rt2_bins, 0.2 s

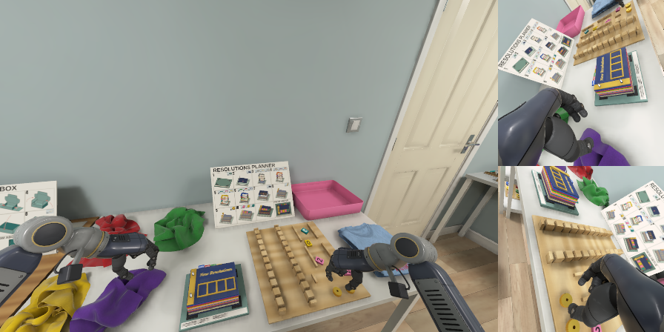R 385 -367 68, 0 1 -100, 70 71 0, 20, tips 15 22 125, 15 71 125, 6 44 74, -10 40 66, -21 39 60. L 491 218 154, 0 0 -100, -50 87 0, 34, tips 15 -22 124, 24 -71 126, 6 -71 125, -10 -40 66, -21 -39 60. Base. Head -12 24. Camera 123 -20 616, 89 -19 -41, -21 -98 0

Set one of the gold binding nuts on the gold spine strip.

0 127 123 126 128 128 128 200 128 128 128 128 128 128 128 128 128 128 128 128 128 128 128 128 128 128 128 128 128 165 128 128 128 128 128 128 128 128 128 128 128 128 128 128 128 128 128 128 128 128
